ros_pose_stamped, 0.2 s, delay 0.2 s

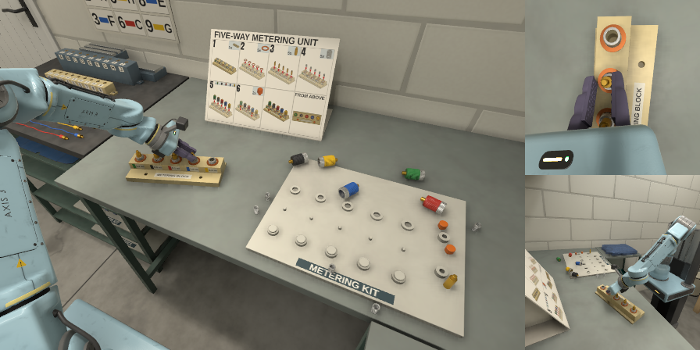R 590 157 65, 34 -59 -74, -87 -50 1, 20. Base. Camera 118 -313 599, 63 33 -70, 42 -91 -5
pose: {position: {x: 0.5904, y: 0.1573, z: 0.0648}, orientation: {x: 0.808, y: -0.465, z: 0.314, w: 0.184}}
gripper: {position: 0.0203}
base: {forward: 0.0000, left: 0.0000, turn_left: 0.000}

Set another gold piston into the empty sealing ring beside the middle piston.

pose: {position: {x: 0.5891, y: 0.1563, z: 0.0705}, orientation: {x: 0.807, y: -0.465, z: 0.314, w: 0.183}}
gripper: {position: 0.0285}
base: {forward: 0.0000, left: 0.0001, turn_left: 0.000}
